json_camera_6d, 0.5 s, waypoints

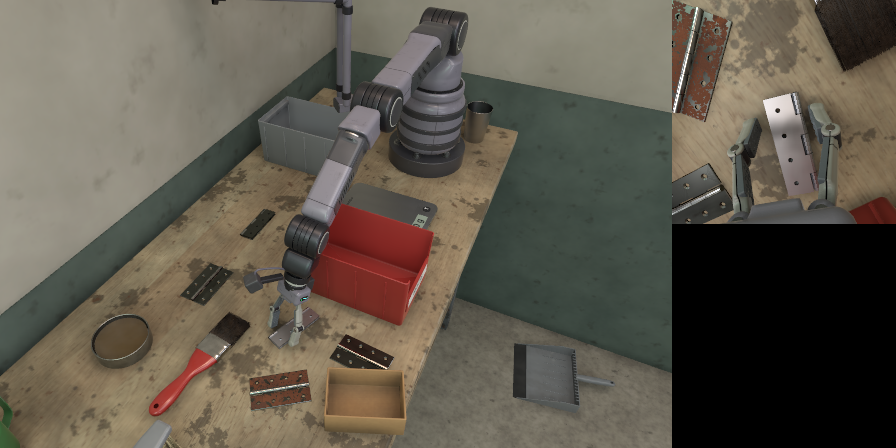R -95 192 900, -24 86 44, -70 -47 53, 46. Camera 763, 0 -75 -66
{"arm": {"position": [-0.095, 0.192, 0.900], "rotation": [-0.669, 0.183, -0.721, -0.703, -0.471, 0.533], "gripper": 0.046}}

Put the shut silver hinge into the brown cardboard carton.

{"arm": {"position": [-0.095, 0.197, 0.904], "rotation": [-0.671, 0.180, -0.719, -0.700, -0.472, 0.535], "gripper": 0.043}}
